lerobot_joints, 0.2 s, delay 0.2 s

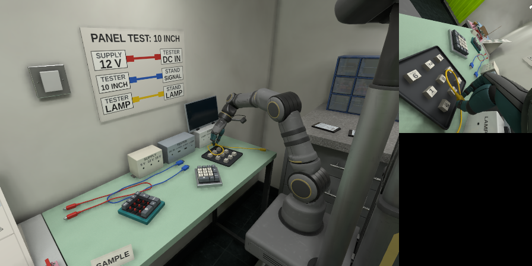R joints 7 22 -17 85 45 84 -126, 492 -49 46, 20 0 -98, 1 100 1, 1, tips 13 30 104, 13 50 105, 5 37 54. Torso joints 334. Base. Camera -71 660 481, 63 -67 -39, -73 -68 -2
{"j1.pos": 7.4, "j2.pos": 22.2, "j3.pos": -17.5, "j4.pos": 84.8, "j5.pos": 45.1, "j6.pos": 83.8, "j7.pos": -126.1, "grip.pos": 2, "thumb_x.pos": 13.1, "thumb_y.pos": 29.8, "thumb_z.pos": 104.5, "index_x.pos": 13.3, "index_y.pos": 50.3, "index_z.pos": 105.4, "middle_x.pos": 5.5, "middle_y.pos": 37.4, "middle_z.pos": 54.0, "t1.pos": 334.2, "forward.pos": 0.0, "left.pos": 0.0, "turn_left.pos": 0.0}

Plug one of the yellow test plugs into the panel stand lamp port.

{"j1.pos": 7.5, "j2.pos": 25.2, "j3.pos": -17.1, "j4.pos": 80.6, "j5.pos": 45.7, "j6.pos": 84.0, "j7.pos": -125.1, "grip.pos": 0, "thumb_x.pos": 13.5, "thumb_y.pos": 35.8, "thumb_z.pos": 102.8, "index_x.pos": 14.4, "index_y.pos": 44.0, "index_z.pos": 104.3, "middle_x.pos": 5.4, "middle_y.pos": 37.9, "middle_z.pos": 53.8, "t1.pos": 334.2, "forward.pos": 0.1, "left.pos": -0.2, "turn_left.pos": 0.0}
